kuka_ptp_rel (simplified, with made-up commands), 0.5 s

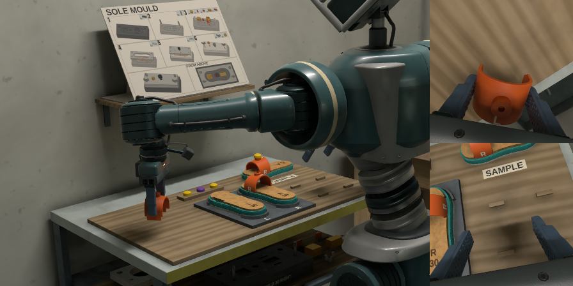R joints 69 63 -88 140 -143 79 82, 401 -210 128, 57 0 -82, 0 -100 -1, 80. L joints 88 59 -102 100 -94 77 -101, 460 311 92, 1 1 -100, -62 78 0, 64. Torso joints 455. Base. Camera -908 1208 661, 76 -60 -25, -63 -77 -4

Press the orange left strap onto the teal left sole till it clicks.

R: PTP_REL {A1 0.41, A2 0.11, A3 0.30, A4 0.21, A5 0.65, A6 0.26, A7 -0.15}
L: PTP_REL {A1 1.29, A2 -10.40, A3 0.01, A4 -0.15, A5 0.89, A6 1.56, A7 54.02}
L: GRIP(55.3)
SET_torso({t1 -3.1})
